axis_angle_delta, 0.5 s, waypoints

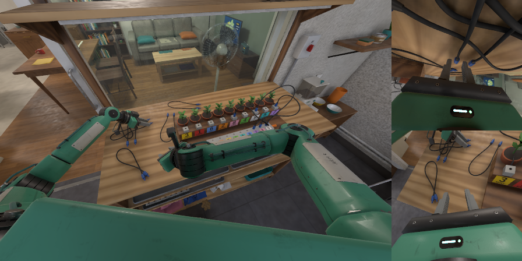R 402 164 128, 47 58 -66, 78 -63 0, 40. L 655 371 24, 48 -51 -71, 73 69 -1, 26. Base. Head 6 49. Camera 133 11 598, 65 7 -76, 11 -99 0

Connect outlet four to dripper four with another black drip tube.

right position: -0.1 0.0 0.0
left position: -0.1 0.0 -0.6; rotation: -0.08 -0.52 0.85 0.1
base: 0.0 0.0 0.0
head: 0.1 0.0
